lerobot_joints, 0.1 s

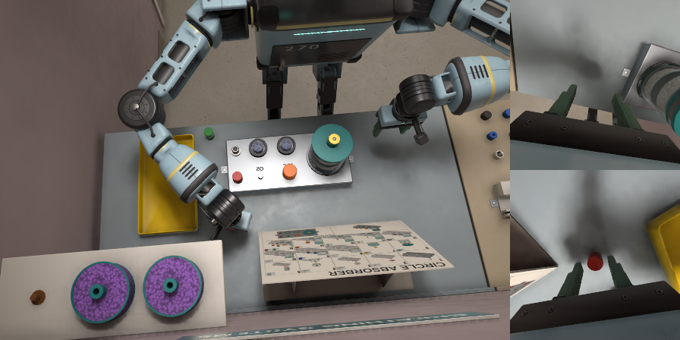R joints 99 45 -90 88 82 -81 63, 538 -282 35, 0 0 -100, -34 -94 0, 46. L joints 123 48 -105 137 -88 80 -90, 328 181 131, 0 0 -100, 4 -100 0, 65. Torso joints 456. Base. Camera 736 -205 1133, -31 0 -95, 7 100 -2
{"right_j1.pos": 99.0, "right_j2.pos": 45.4, "right_j3.pos": -90.4, "right_j4.pos": 87.9, "right_j5.pos": 82.3, "right_j6.pos": -81.3, "right_j7.pos": 63.0, "right_grip.pos": 42, "left_j1.pos": 123.0, "left_j2.pos": 48.5, "left_j3.pos": -104.7, "left_j4.pos": 137.1, "left_j5.pos": -88.0, "left_j6.pos": 80.4, "left_j7.pos": -90.2, "left_grip.pos": 60, "t1.pos": 456.4, "forward.pos": 0.0, "left.pos": 0.0, "turn_left.pos": 0.0}

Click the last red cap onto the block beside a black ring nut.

{"right_j1.pos": 97.8, "right_j2.pos": 45.1, "right_j3.pos": -90.6, "right_j4.pos": 87.3, "right_j5.pos": 81.5, "right_j6.pos": -80.2, "right_j7.pos": 62.8, "right_grip.pos": 39, "left_j1.pos": 123.0, "left_j2.pos": 48.5, "left_j3.pos": -104.7, "left_j4.pos": 137.1, "left_j5.pos": -88.0, "left_j6.pos": 80.4, "left_j7.pos": -90.2, "left_grip.pos": 60, "t1.pos": 456.4, "forward.pos": -0.2, "left.pos": 0.0, "turn_left.pos": 0.0}
